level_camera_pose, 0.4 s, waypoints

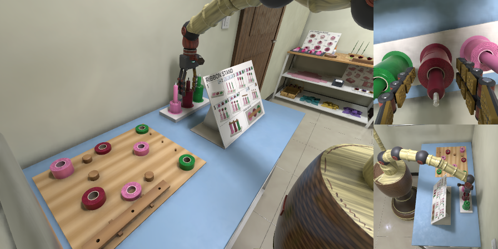R 25 368 883, 0 100 -1, -75 0 -66, 70. Base. Camera 1262, 3 55 83, 100 -5 0
R506592471500600499425500434070 B500500500

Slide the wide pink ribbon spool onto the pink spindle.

R505572469500600500425500434070
